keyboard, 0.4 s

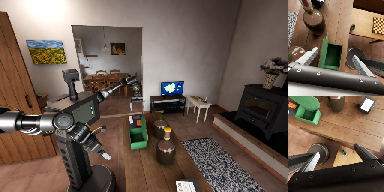R -229 545 525, 34 88 32, 68 0 -73, 110. L -58 543 1021, 8 88 -46, -99 0 -15, 110. Base. Camera 930, 0 37 93, 100 0 0

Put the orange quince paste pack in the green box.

B -1 0 13.9
